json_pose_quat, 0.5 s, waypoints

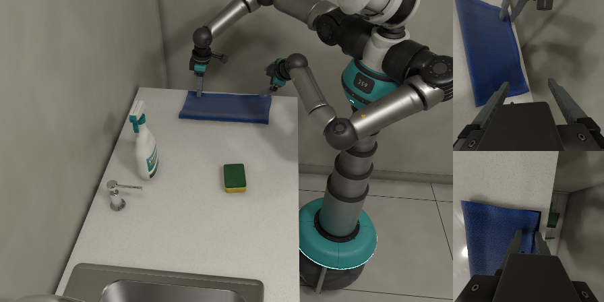R 306 -532 941, 7 -6 -100, -70 -71 -1, 26. L 165 -330 1036, -12 -69 -71, -68 -46 57, 80. Camera 1063 575 1960, -44 -55 -71, -78 63 0
{"right": {"position": [0.306, -0.532, 0.941], "rotation": [0.013, 0.923, -0.381, 0.044], "gripper": 0.026}, "left": {"position": [0.165, -0.330, 1.036], "rotation": [0.368, 0.852, -0.363, 0.085], "gripper": 0.080}}

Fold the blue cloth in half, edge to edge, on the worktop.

{"right": {"position": [0.306, -0.532, 1.021], "rotation": [0.010, 0.923, -0.382, 0.042], "gripper": 0.078}, "left": {"position": [0.165, -0.329, 1.036], "rotation": [0.365, 0.852, -0.365, 0.085]}}
